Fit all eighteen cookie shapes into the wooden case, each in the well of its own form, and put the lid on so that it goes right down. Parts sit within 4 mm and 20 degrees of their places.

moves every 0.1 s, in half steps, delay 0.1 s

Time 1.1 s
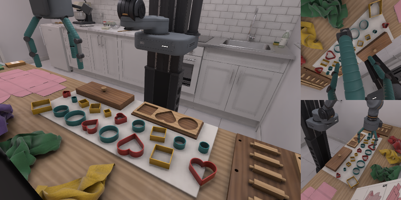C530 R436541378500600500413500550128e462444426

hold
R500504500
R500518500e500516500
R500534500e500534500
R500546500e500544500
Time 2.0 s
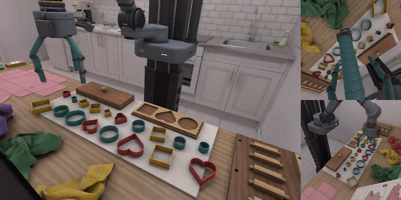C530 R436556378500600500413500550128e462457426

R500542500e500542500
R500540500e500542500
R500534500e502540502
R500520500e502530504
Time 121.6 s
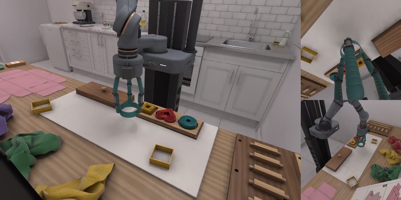C530 R492584385500600500409500542077e487468425

R608500496500484498500
R608500496500486500500
R608500496500486500500
R610500496500486498500
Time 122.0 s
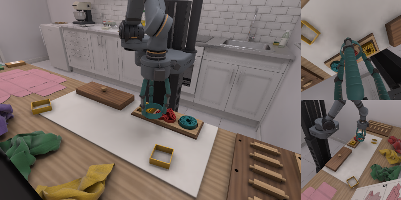C530 R515584384500600500405500532077e501469422

R608502496500486498500
R602506495500486498500
R594510497500486498500
R570520497500490498500
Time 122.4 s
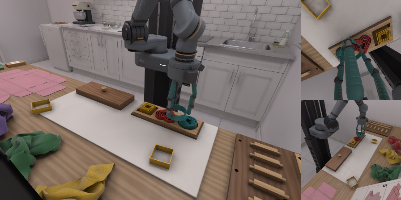C530 R538585383501600500402500521077e515472418

R544526499500492498500
R518518498
hold
hold
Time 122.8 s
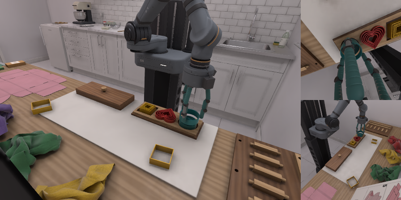C530 R546589382501600501401501517077e519474416

hold
hold
R500502500
R500506500
R500510500498500502500
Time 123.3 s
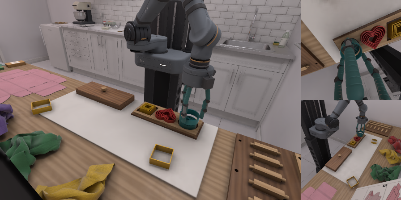C530 R546589382502600500401502517077e519475416

R500512500
R500510502
R500510500
R500510500
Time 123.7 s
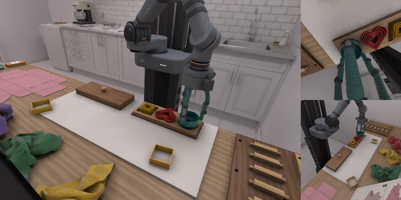C530 R546592383501600500401501517077e521476415

R500510500
R500510500
R500508500
R500506500
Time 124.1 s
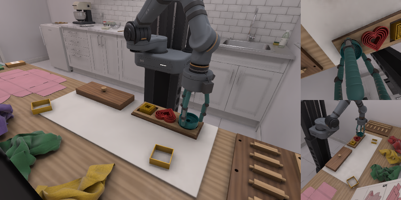C530 R546594383501600500401501517077e521477415

R500504500
R500506500
R500508500
R500510500
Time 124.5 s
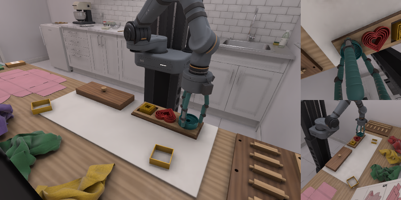C530 R546595383501600500401501517077e521478414

R500510500
R500508500
hold
R500500500
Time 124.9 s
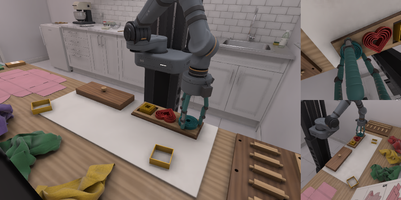C530 R546597382501600500401501517077e522478413

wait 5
R500500500500500500510
R500500500500500500506
hold
hold
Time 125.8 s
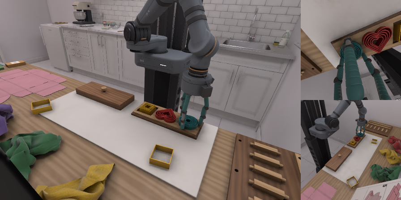C530 R546597382501600500401501517084e522478413

hold
hold
R498472498
R492448490
R471454460500498500500
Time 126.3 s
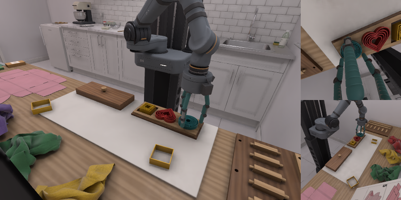C530 R546591382501600499401501517084e520475415

R449474429500496500500
R435490411502496500500
R431498409500494500500
R433500409500494500500
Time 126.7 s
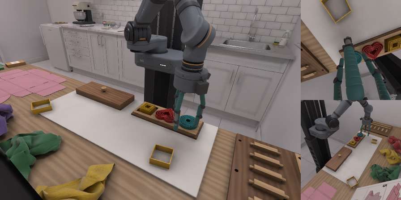C530 R533588365501600500401501513084e512478407

R435502411498494500500
R437506415498494500500
R441512423498494502500
R459522443498496502500
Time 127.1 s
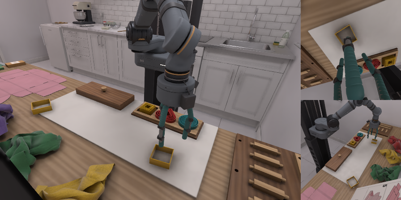C530 R519589347501600501400501509084e506486396

R477530464498496502500
R490520484
R498506496
hold
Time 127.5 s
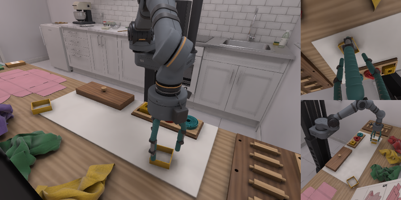C530 R516593342501600500400501507084e505490393

hold
R500508500
R500518500
R500524500
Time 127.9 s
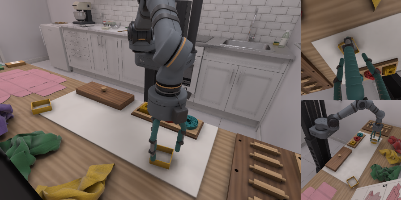C530 R516595342500600500400500507084e505491392

R500524500
R500518500
R500512500
hold
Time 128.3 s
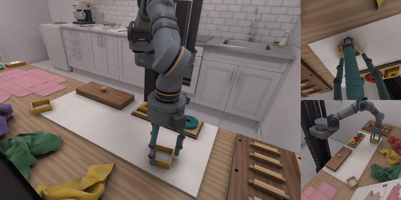C530 R516599342500600500400500507084e505493391

hold
R502500500498500500489
hold
R500500500
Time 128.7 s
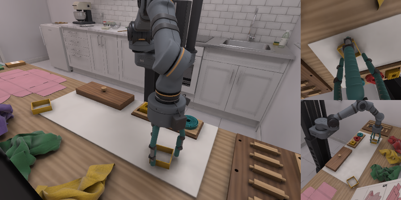C530 R516599342500600499400500507077e505493391

hold
R498500500500500500495
R500500500
R500496500
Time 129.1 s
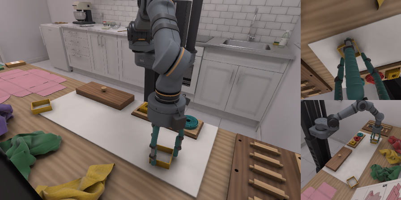C530 R516599342500600499400500507075e505493391

R500474500
R498450506
R494436532502502500500
R489440562502504500500
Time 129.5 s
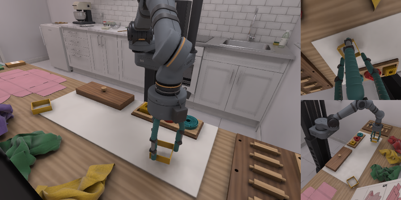C530 R516590345500600499400501508075e504487396

R485458588502506500500
R481480602502508498500
R480494606502508498500
R480500604504508500500
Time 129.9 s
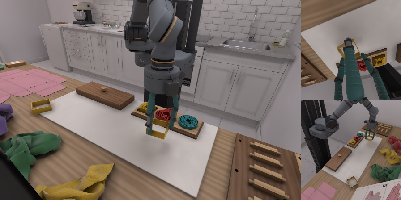C530 R512584365501600498401501513075e499474411

R480502606504508500500
R480500606504508500500
R480500608502508500500e477472570
R480502606502508500500
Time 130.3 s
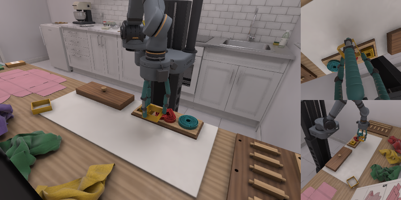C530 R508584387501600499402501518075e495466425

R481506600502510498500
R485512588504508498500
R489520564504506500500
R493524538502506500500
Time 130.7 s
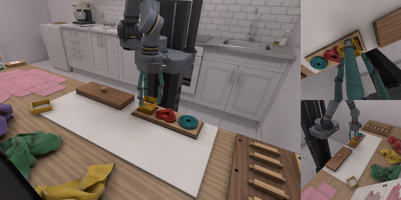C530 R505587406501600499403501524075e492463435

R496518518
hold
hold
hold
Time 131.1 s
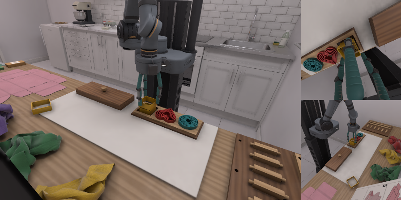C530 R504589408501600500403501526075e492463435

R502504498
R502510498498498498500
R500520500
R498526502498498500500e504518488
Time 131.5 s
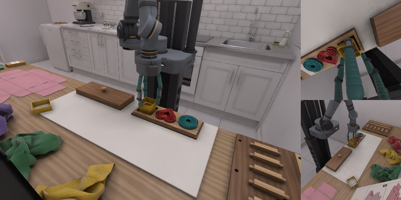C530 R504591408502600499403502525075e493465433

R500528500498498500500
R500524500
R500516500
R500508500500500500510
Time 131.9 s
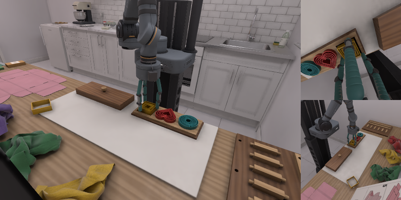C530 R504596408502600498403502524075e494468430

R500504500500500500507
hold
hold
hold
hold
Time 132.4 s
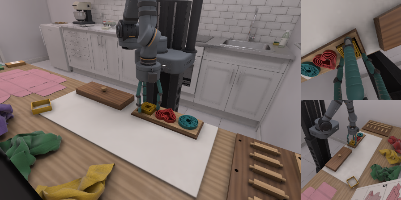C530 R504597408502600498403502524082e494468430

R498472500e488484526
R490448500e473474548
R454450499
R416470499500500500513
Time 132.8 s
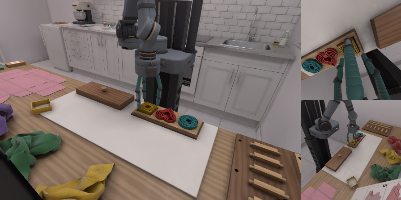C530 R500589408502600498403502524082e489464437

R394488498502500500500
R390496498
R392498498500498502500
R390500498
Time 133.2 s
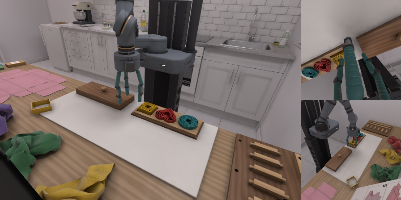C530 R478587408503600499403503523082e475464441

R388500496
R388500496
R390500496
R392500496500498504500
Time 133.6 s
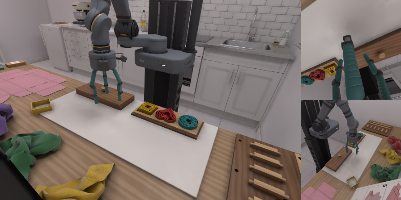C530 R454587407502600499403503523095e462466443

R392502496
R390502496
R390500496500500502500
R390498498
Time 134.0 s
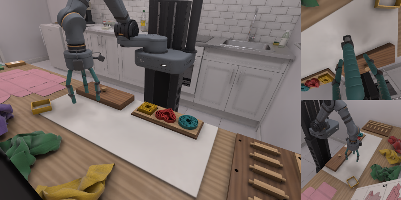C530 R430587407502600499402502522095e450471443

R392500498500498502500
R390500496
R390502496
R392502496500500504500
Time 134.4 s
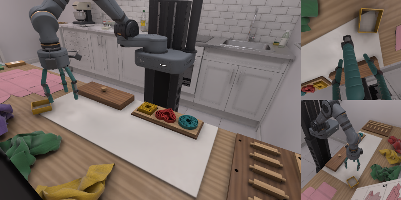C530 R407587407502600499402502521095e437478442

R398508497
R408516497
R432526497500498502500
R460532497
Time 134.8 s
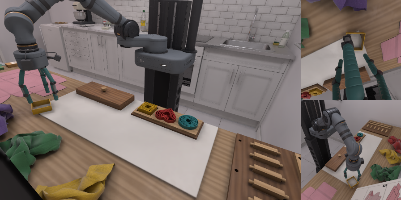C530 R388590407501600500402501520096e427489440

R484522498
hold
hold
hold
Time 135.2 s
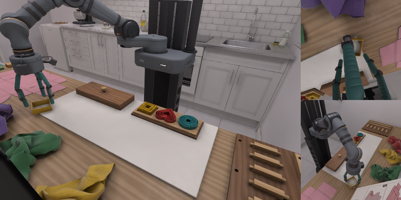C530 R386593406501600500402501520095e425491440

R500508500
R500516500
R500522500
R502524500
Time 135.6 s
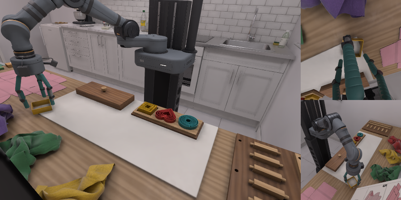C530 R386596406500600500402500520095e425492439

R502520500
R500512500
hold
hold
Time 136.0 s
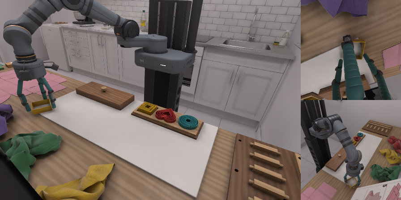C530 R386599406500600500402500520096e424494439

R500500500500500500488
R500500500
hold
hold
hold
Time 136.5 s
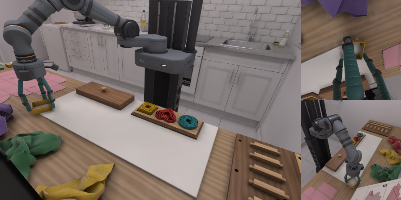C530 R386599406500600500402501520087e424494439

hold
R500500500500500500495
hold
hold
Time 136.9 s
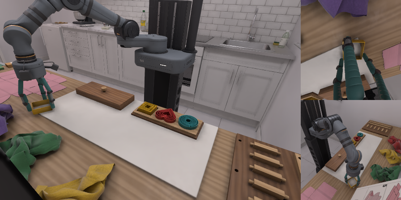C530 R386599406500600500402500520086e424494439

R500472500
R506444500
R538432501500498500500
R572440501500496500500e550438519
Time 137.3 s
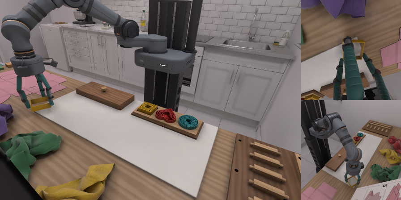C530 R387591406500600499402500520086e428487441

R598460501502492500500e560442517
R610482504502488498500
R612498502502488498500
R614500502502488496500
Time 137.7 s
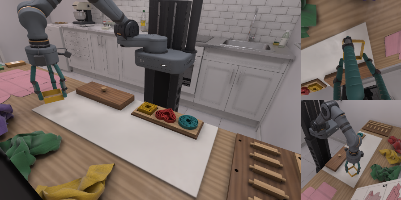C530 R408584407499600500401499513086e441475444

R614500502500488496500
R614500502500486498500
R612500502502486498500
R614500500502488498500
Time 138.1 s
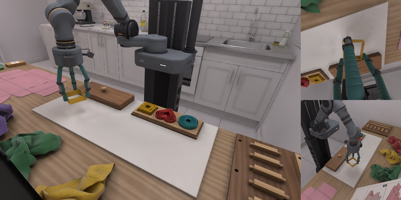C530 R432584407500600500400500504086e454468444

R612502500500488498500
R612500502500486498500
R612500502500486496500
R612500500502488498500
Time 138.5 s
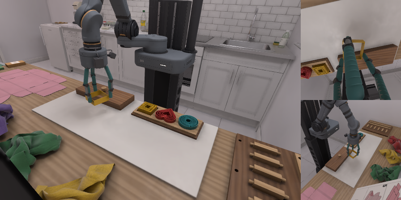C530 R456584407500600500400500494086e467464443

R612500500502488498500
R614500502500488498500
R612500502500488496500
R610502502502486498500
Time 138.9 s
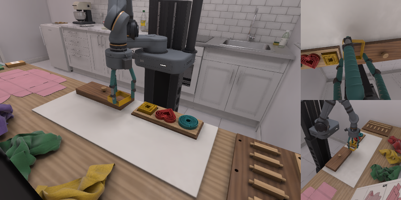C530 R481584407500600500401500485086e479462441

R608506500502486498500e554506487
R600512499500488498500
R572520501500492496500
R544526499500494496500
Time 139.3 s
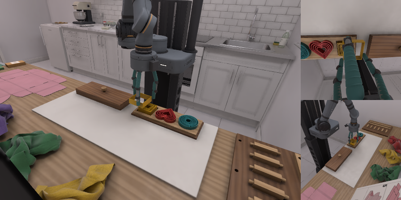C530 R503586407500600501403500476086e491464437

R520518498
hold
hold
R498500500
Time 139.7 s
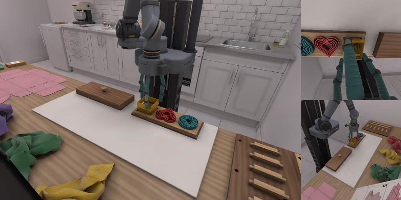C530 R507589407502600501403502474086e492466435

hold
hold
R500502498
R500506498502500500500
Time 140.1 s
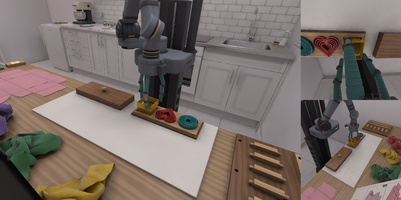C530 R507589407502600501403502474086e492466435

R500510498502500498500
R500512498
R500510500
R500510502
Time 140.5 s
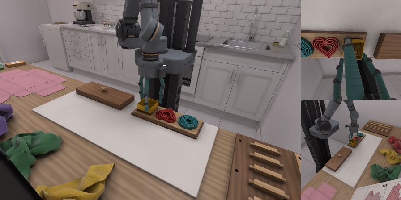C530 R507592406503600502403503474086e493467433

R500510502
R500510500
R500510500
R500508500
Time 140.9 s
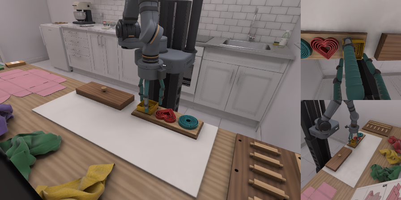C530 R507594407503600502403503474086e493468431

R500506500
R500504500
R500506500
R500508500
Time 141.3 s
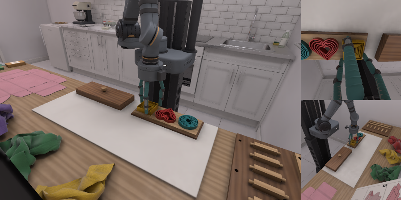C530 R507595407503600502403503474086e494469431

R500510500
R500510500
R500508500
hold
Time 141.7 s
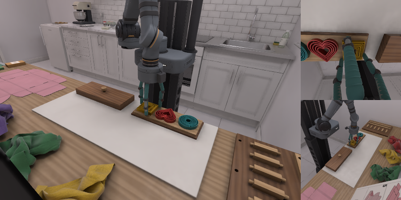C530 R506597407502600502403503474086e494470429

R500500500
hold
hold
hold
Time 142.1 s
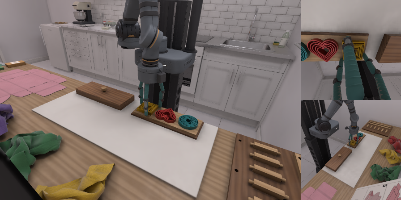C530 R507597407503600502403503474087e494470429

hold
hold
R500500500500500500510
R500500500500500500507
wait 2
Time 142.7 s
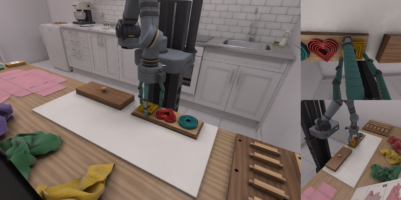C530 R506597407503600502403503474095e494470429

hold
hold
R500474498
R494448502
R472436516
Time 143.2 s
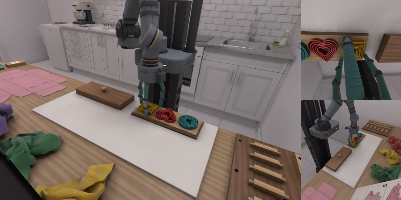C530 R507593406503600502403503474094e492467433

R446440531500500502460
R423460541500502502460
R411482549500502500460
R405494551500502500460e445492557
